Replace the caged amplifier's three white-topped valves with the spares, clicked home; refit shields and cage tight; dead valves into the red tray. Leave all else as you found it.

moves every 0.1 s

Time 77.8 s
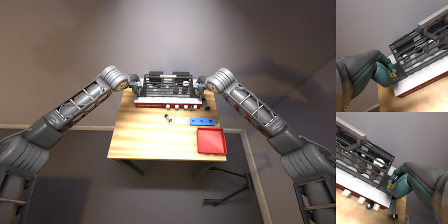C559 R540640362490599499504501600009t515537623i525561625m505559624r490542556e601601265 L461638364511599500498500400011t515466624i524441625m506439625r490458556e398595269 E501559

Lt502482494i498508497m500510496r500498499
Rt501516494m501492496 Lt502481493i498509496m500511495
Rt502518493m500491496 L499500500t502482493m499510495
R499499501 L498500500t502482494i498508497
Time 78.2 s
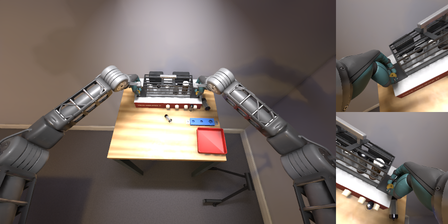C559 R540640362490599499504501600009t514536623i525561625m505559625r490543556e601601265 L461638364511599500498500400010t515466624i523442625m506439625r490457556e398595269 E501559

Ri496488496 Lt503480493i498509497m499511495
Rt502518493 Lt503478492i498510497m500512495
R501500500i497487495 Li498511496
Ri497486495 Lt502479492
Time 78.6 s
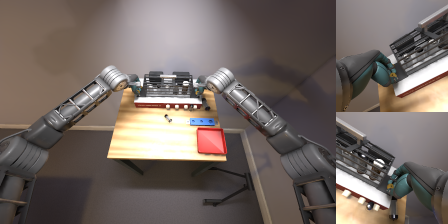C559 R540640362490599499504501600009t514537623i524561625m505559625r490543556e600600266 L461638364511599500498500400010t515466624i523441625m506439625r490457556e397595268 E501559

R503498502e503495500 L496496499t502481493i499510496m500511495
R510490506 L487487498
R519490513 L478489497t502482494i499509497
R528503520 L472513495i498508497m499510495e481500487
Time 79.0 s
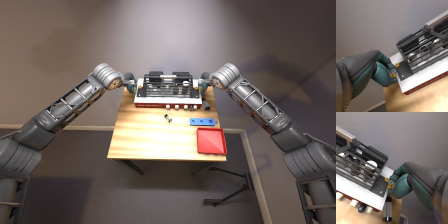C559 R546637366490599499504501600009t514536623i524561625m505559625r490543556e601598266 L454635363511599500498500400010t515466624i524442625m507439625r490457556e394594267 E501559

R533520524 L472538494500501500500t501483494
R533530524 L479551495m499509496
R528534522 L490547498500500500500
R522537517 L497535500
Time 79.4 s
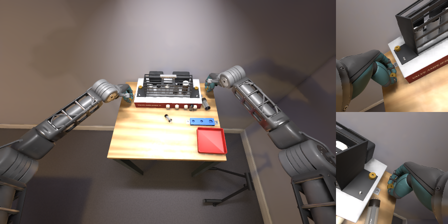C559 R559650375489599498504502600009t514537623i524561625m505559625r490543556e599599267 L447654362511599500497500400011t515466624i524442625m506439625r490457556e390599262 E501559

R515535511 L499521500t502482494m499510496
R506527505 L499510499
R501516502t503517494m501491496
R500507500 L500501500
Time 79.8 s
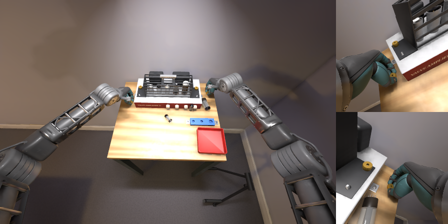C559 R561660377489599499504502600009t514536623i524561625m505559625r490543556e595602268 L447658362511599500497500400010t515466624i524442625m506440625r490457556e391601261 E501559

hold
hold
Rt502515495i497488496m500493497 Lt501485495i499506498m500508497
Rt501506498i499495499m500497499 Lt501494498i500503499m500503499
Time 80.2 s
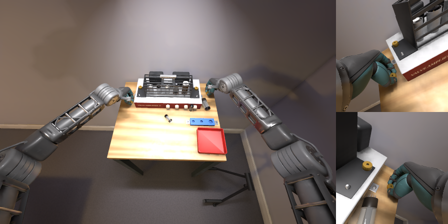C559 R561660377490599499504501600009t515536623i524561625m505559624r490543556e595603267 L447658362511599500497500400011t515467624i524442625m505440625r490457556e391601261 E501559

Rt500499500i500501500m500501500 Lt500501500i500499500m500499500
Rt500497500i500503500m500503500 Lt500503500i500497500m500497500
Rt500495500i500504500m500505500 Lt500504500i500495500m500495500
Rt500492500i499506499m501508500r500499504 Lt500507500i500491500m500492500r500502504
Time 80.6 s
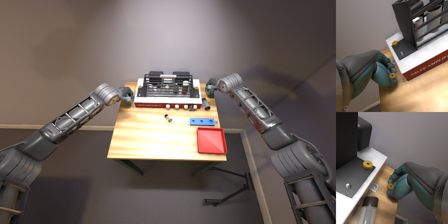C559 R561660377490599499504501600017t515532624i525565625m505562624r490543556e595603267 L447658362511599500497500400018t515471624i524438625m505437624r490457556e391601261 E501559

Rt500492501i499506500m501509501r500498506 Lt500505500i500493500m501491501r500503506
Rt500495501i499502500m501509502r500497507 Lm501491501r500502507
Rm501507502r500499505 L500499500r500501506
R500491500r500500504 L500489500m501495501r500500504
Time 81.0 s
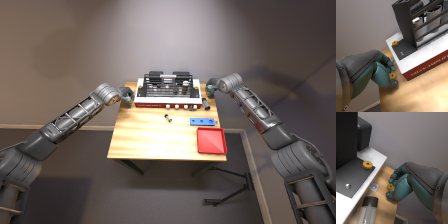C559 R561660377490599499504501600029t515525624i523568625m506570625r490540564e595603267 L447658362510599500497500400029t515475624i524432625m506428625r490460564e391601261 E501559

R499479500 L500475501r500500503
R490467500m500499500r500500502e505487503 L504460506m500502500e499484507
R480462499m500497500e502485505 L510453511m500504500e505481513
R470463498m500496499 L518456519m499504500
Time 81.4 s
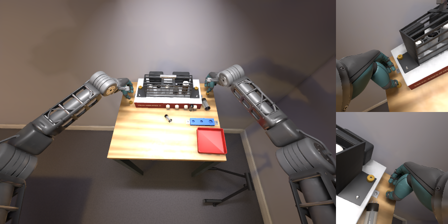C559 R556646377490599499504501600029t515526625i523568625m507570626r490540566e597599269 L450641365511599500497500400029t515475624i524432625m507430625r490459566e391596264 E501559

R465468496 L525465526
R464481496 L529484529m500501500
R469497497 L527504529
R479510497 L518519519
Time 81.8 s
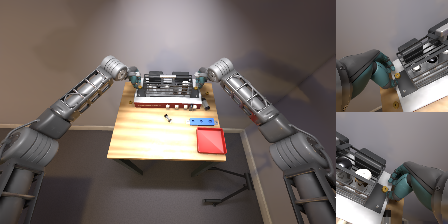C559 R542640375490599499504501600028t515526625i523568625m507568625r490540566e592597272 L461637376511599499497500400028t515475624i524432625m506431625r490459566e405593274 E501559

R491517498 L507523507
R498514499 L500518501
hold
R501501501
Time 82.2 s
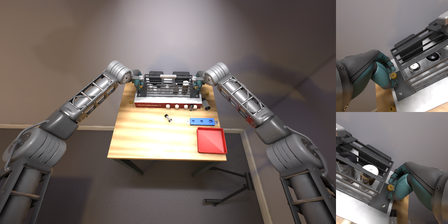C559 R541645375490599499504501600028t515526625i523568625m507568625r490540566e590599272 L462642377511599500497500400028t515475624i524432625m507431625r490459566e409595275 E501559

hold
hold
hold
R500500492t500503500i500497500m500497500 L500501492t500497500i500502500m500503500
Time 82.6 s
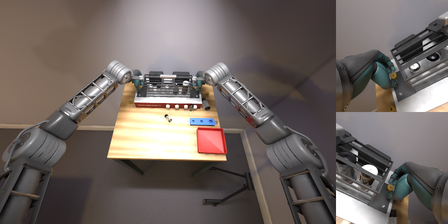C559 R541645375490599499504501600028t515526625i523568625m507568625r490540566e590599271 L462642377511599500497500400028t515475624i524432625m507431625r490459566e409595274 E501559

R499500486500499500500t500508498m500497499r500500499 L499501485t501495499i500501500m500502499
R494500488t500502500m500498500r500499500 L493503487t502482495i499508498m499509497r500500498
R489501496t501510497i499493498m499495498r500500499 L489504493t500495499i499504499m499506498r500501500
R489501509t502517494i498487496m499488496r500500497 L485505494t501491498i498510498m499510497r500500498e489498495
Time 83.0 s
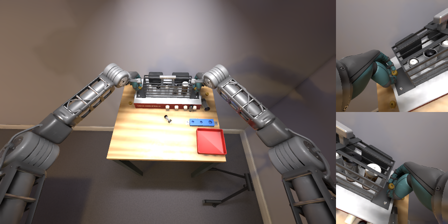C559 R539644373490599499503501600019t516533623i523565625m506569625r490540565e592600270 L459642374511599501497502400015t516464622i524431625m506436624r490460565e404596272 E501559

R494502520t502521492i498488496m500486495 L485506495499499501500t500498500i499507499m500504499r500500498
R501501516t501513495i499494498m500490496r500500497 L492507510t500496499i498509498r500500497
R509502506t500507498i500501501m500499500r500500497 L499507524t500497499i497511498m500502500r500500497
R514502502t495484505i502509503m500508504r500500504 L511503520t499511503i499502500m501495502r500500503
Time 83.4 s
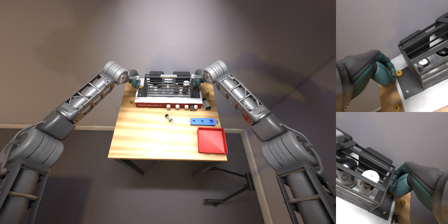C559 R540644378489599499503501600000t519546619i522559623m506558622r490540561e587598273 L458643380510599500498500400006t516460621i523438624m506440623r490460562e407595274 E501559

R516501502t495477507 L516498507
R514503502t493474507r500500504 L514498500t501511503i501497501
R513506497t492475505e507498498 L516500498t505508502
R514508482t490475503 L517501499
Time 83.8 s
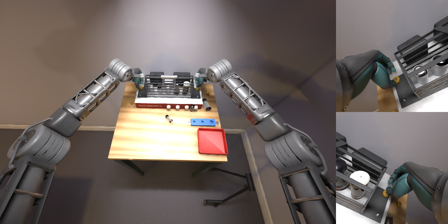C559 R544643379489599500503500600014t520537623i524566625m506565625r490540566e589597272 L462642381509600500498500400026t508477624i524435625m507435625r490460566e412594276 E501559

R513509468t489473503 L515501498t510501501
R503510472t491478501 L510502484t512495500
R491500490t500503500 L502502474t510491499
R483497501t504513499 L490500481t501495499
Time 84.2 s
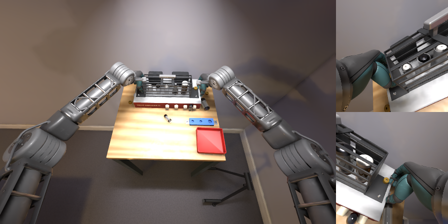C559 R545645371490600499504501600034t511517625i523567625m506565625r490540566e596600268 L465642374510599501497501400026t519474625i524435625m507429626r490460566e408595274 E501559

R479497500t505514499i500498500 L486501491t497497500
R476498499 L482503496m498508498
R474498500 L479503497m498512497
R480500511i502491499 L479504496t499500500m498514497e489496496
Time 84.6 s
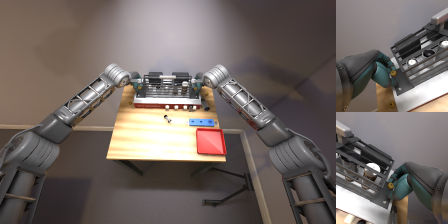C559 R539644372490600499504501600026t515527624i524567626m505569626r490540566e592600270 L459642374511599502497502400024t516472625i525431626m506433625r490460566e404596272 E501559

R492502520t500501500i501492499 L482506496m499512497e491497496
R502501516i500498500m501497499 L492507510i498506499m500501500
R509500505i500501500 L502508524i497508499m500497501
R514501501 L514501520i499503500
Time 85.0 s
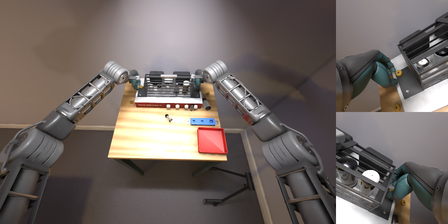C559 R539645378489599499503502600023t517526625i524564625m506565625r490540566e587598273 L457644378510599500498501400020t515472625i524435625m506437625r490460566e407595274 E501559

R515501503t497503500i500502500 L515497508i500500501m501497501
R515502503 L512497501i501499500
R514502502t494509498 L514498501
R513500489t495511498 L514498504t504496500i500499500
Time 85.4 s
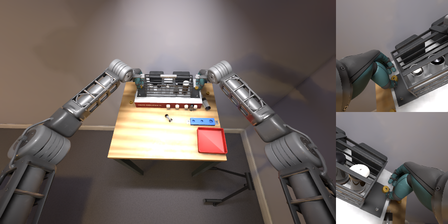C559 R545645378490599499503502600023t514527624i524565625m507565625r490540566e589598272 L463643380510600500498500400027t511478625i524435625m507435626r490460566e412594276 E501559

R508500474t497509498 L511498503t505494499
R499501477t501500500e520504489 L505499488t505490498
R490499492 L498500475t503491498
R483498501t502496501 L490501479t500498500
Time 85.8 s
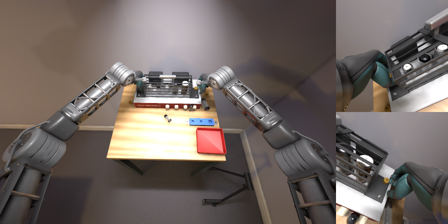C559 R545646371490600499504501600021t514530624i523566625m507565625r490540566e596600268 L464642375510599501498501400022t517469624i524434626m507429627r490460566e408595274 E501559

R479498500i500498500 L486501490t499502501m499502499
R476498499 L483503496t498503501m498509498
R473498501 L479504497m498512496
R480500511i502491498 L479504496m498514496
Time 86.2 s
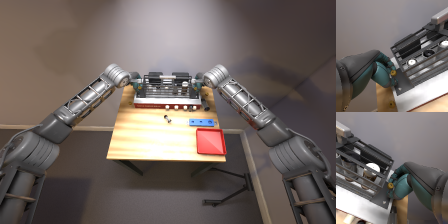C559 R539644373490600499504501600025t514528624i523568626m506569626r490540566e592600270 L460642374511599501497502400026t515472625i526427627m506433626r490460566e404596272 E501559

R491502520i501492498 L482506496i498506499m500512496
R502502516i500498500 L492506510i497511498m500502500
R509501505i500501500 L505504524i498512497m501497501e527493516
R515500501 L515498521i500503499e525492514
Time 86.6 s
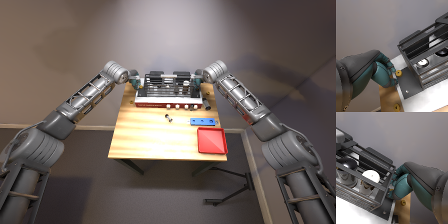C559 R540645378489599499503502600024t519526625i524564625m507565625r490540566e587598273 L458643380510599500498500400019t515472625i523437625m506437625r490460566e407595274 E501559

R515501502t497502499 L514498508i501499500m500497501e513496507
Ri500501500 L512499500i501497501
R507501502t494509498 L514499501
Rt495509498 Lt505498499
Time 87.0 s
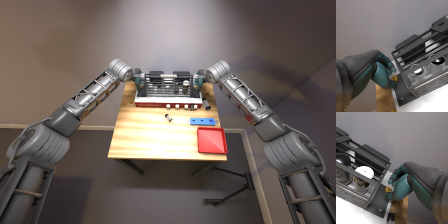C559 R543645378489599498503502600028t515523625i524565625m507565625r490540566e588598273 L462643380510600500498500400027t510477625i524435625m506435625r490460566e412593276 E501559

Rt496510498 L506499502t507494499
Rt498510498 Lt506492499
Rt500509498 Lt504491499
Rt502508499 Lt503491498
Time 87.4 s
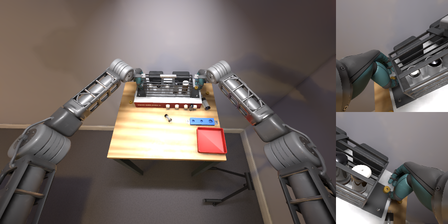C559 R543645378490599499503502600022t511529624i524565625m507565625r490540566e588598273 L463643380510599500498500400026t517476625i524435625m506435625r490460566e412593277 E501559

Lt501491498
Rt504505499 Lt500491498
L499498502
Rt505503499 Lt498492498
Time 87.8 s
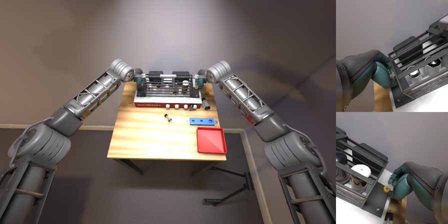C559 R543645378490599499503502600020t512531624i524565625m507565625r490540566e588598273 L464643380510599500498500400023t518473624i524435625m506435625r490460566e412593277 E501559

R499498502t505503500 L500498503t498492498
R503499504t506503500 L502498504t497492498
R506499499t505502500 L503497499
R507500483t504503500 L500498484t497493499
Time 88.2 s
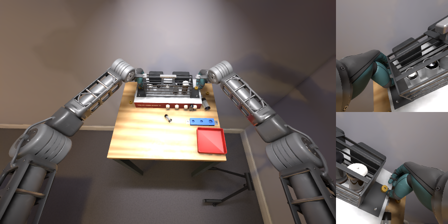C559 R545645377490599499503501600019t517531624i524565625m507565625r490540566e589598272 L465642379510599500498501400017t516468623i524435625m506435625r490460566e413593276 E501559

R503501473t502501500 L495500475
R496502480t499497500e514503492 L490503480t499502501
R488499494t498496500e499498501 L488503491t500506501
R483498499t497497500 L485504496m500511497
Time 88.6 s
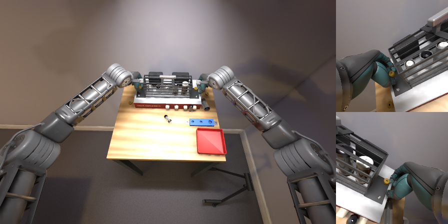C559 R545645371490600499504501600023t516529624i523568626m507565625r490540566e596600268 L462642374511599501497502400024t515469624i524434626m506425628r490460566e404595272 E501559

R479499498i501497500 L483505496m500513497
R476499498i501494499 L480506495m500514496
R479500502i500489498 L483506500t500501500i497506499m500512496
R488501514i499489498 L494508515i497506499m500501499
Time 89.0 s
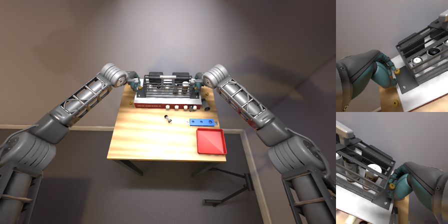C559 R539645372490600499504501600025t515528624i524567626m506570626r490540566e592600270 L457641374511599502497502400020t515471624i525431626m507439624r490460566e402595271 E501559

R496502520i499494499 L503508523i497507499m500496501
R505500514i500501500m500497499 L512503515i499502500m500495502
R511500505m500499500 L515497505i501499500
R514501501i500504501 L513499500
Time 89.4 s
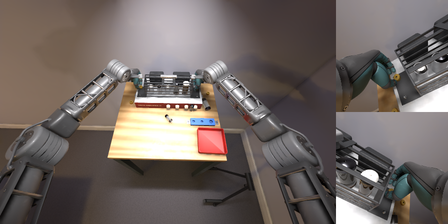C559 R540645378489599499503502600024t518525625i524564625m507565625r490540566e587598273 L460643380510599500498500400022t512473624i523436625m507435625r490460566e411594276 E501559

R515501502t496504500m500500501 L514498502t504499500i501498500m500499500
R516501505t495505499 L514497505t505497500
R515501500t495508499 L511498499t507494500
R511500484t497510499 L505498485e484501494
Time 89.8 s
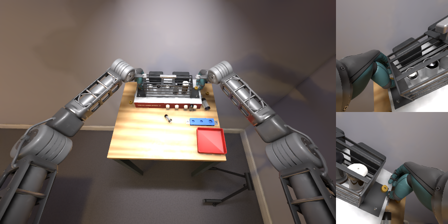C559 R545645377490599499503501600022t514529624i524565626m507565626r490540566e589598272 L465642379510599500498501400023t516473625i524435625m507435625r490460566e413594276 E501559

R504501473t500503500 L496500475t503494499
R495502479t501499500 L490503480t499499500
R488499494 L487504491t498501500
R483498500t501498500e492496506 L483505497m498511498
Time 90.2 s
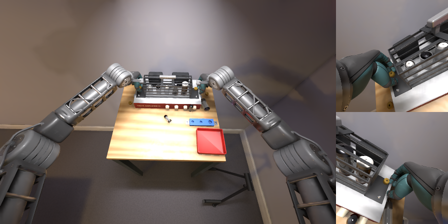C559 R545645371491600499504501600022t514529624i522567626m507565626r490540566e595601268 L462642374511599501497502400026t516471624i524434625m507426627r490460566e404595272 E501559

R479499499i501498499 L482506496m498513497
R476498498 L481507495i499502500m499513497
R477500502i501492498 L484508500m500510497
R487501514i500489498m500499499 L493508515i498506500m500501500
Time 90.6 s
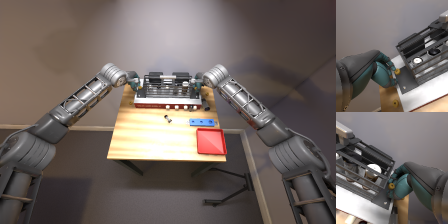C559 R539645373490599499504501600024t515529624i524566625m506569627r490540566e592599270 L457641375511599502497502400019t515471624i525434625m506440624r490460566e402595271 E501559

R495502520m501495498 L503508523i498505499m500496501
R505500514i500500501 L512502515i499502500
R512500505i500503501 L515497505i500499500
R514501500 L514499500
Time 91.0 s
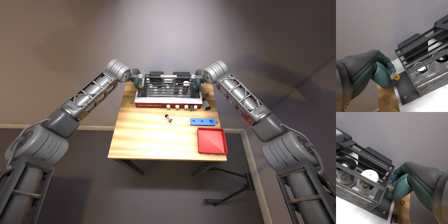C559 R540645377489599499503502600025t518525625i524565626m507565625r490540566e587598273 L460643380510600500498500400023t512474624i523436625m506435625r490460566e411594276 E501559

R515501502t496504499m499500500 L515499502
R516501505t495505499 L513498505t504497500
R514501500t495507498 L510498499t506494499
R510500484t497508498 L504498485t506491499
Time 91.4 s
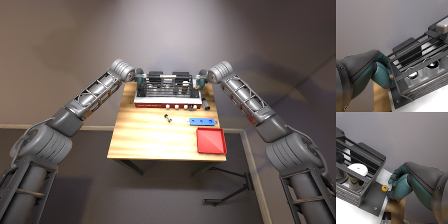C559 R545645377490599499503501600021t514529624i524565626m506565625r490540566e589598272 L465642379510599500498501400023t516473625i523435626m506435625r490460566e413594276 E501559

R503501473t500502500 L497500475t503493499e473503488
R496502479t501499501 L490503480t499499500
R489500494t502498501 L486503492t498501500m500505499
R483499500 L483504497t498502500m500511497
